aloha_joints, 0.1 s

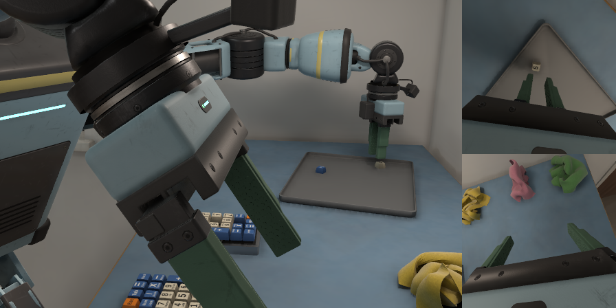R joints -24 146 61 80 -71 55 18, 690 -207 209, 52 22 -83, 39 -92 1, 110. L joints 137 67 -110 51 -81 90 27, 515 662 47, 0 -1 -100, 69 -72 1, 25. Torso joints 341. Base. Camera 805 -443 363, -50 82 -28, 85 52 1
[2.388, 1.168, -1.913, 0.896, -1.421, 1.564, 0.469, 0.23, -0.415, 2.541, 1.069, 1.388, -1.248, 0.967, 0.312, 1.00, 0.341, 0.000, 0.000, 0.000]

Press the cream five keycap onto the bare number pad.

[2.342, 1.118, -1.908, 0.766, -1.405, 1.544, 0.400, 0.23, -0.415, 2.541, 1.069, 1.388, -1.247, 0.967, 0.311, 1.00, 0.341, 0.000, 0.000, 0.000]
